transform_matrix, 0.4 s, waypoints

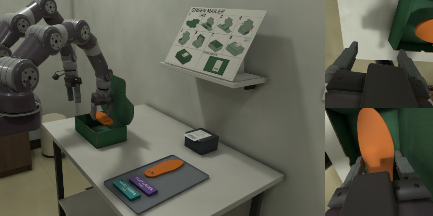R 476 88 111, 0 17 -99, 100 0 0, 71. L 418 286 145, 1 -17 -98, 0 -99 17, 94. Base. Camera -112 -1125 632, 59 74 -33, 79 -61 5
right matrix: 0.000 1.000 0.003 0.476 0.986 0.000 0.169 0.088 0.169 0.003 -0.986 0.111; gripper: 0.071
left matrix: 1.000 -0.001 0.012 0.418 0.001 -0.985 -0.172 0.286 0.012 0.172 -0.985 0.145; gripper: 0.094
base: 0.000 0.000 0.000

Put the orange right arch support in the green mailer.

right matrix: 0.001 1.000 -0.004 0.476 0.985 0.000 0.174 0.088 0.174 -0.004 -0.985 0.041; gripper: 0.068
left matrix: 1.000 -0.002 0.013 0.417 0.001 -0.985 -0.172 0.285 0.013 0.172 -0.985 0.145
